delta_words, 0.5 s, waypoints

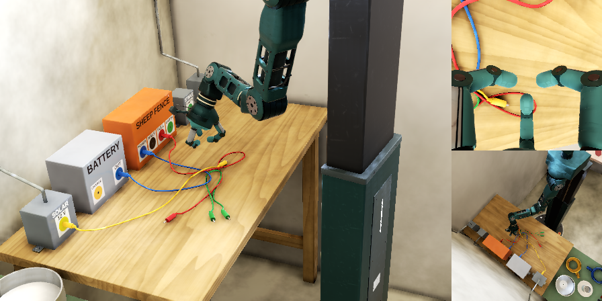R -135 914 1717, -11 93 34, 62 -21 75, 29, tips 0 -23 136, 20 11 137, -20 11 136. Base. Camera 983, -3 49 87, 100 6 0

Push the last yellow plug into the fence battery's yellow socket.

R right 52 down 10 near 42 tipnear 19 cw 29 tipright 1 open 1t500499501i500500500m500500500 B500500500
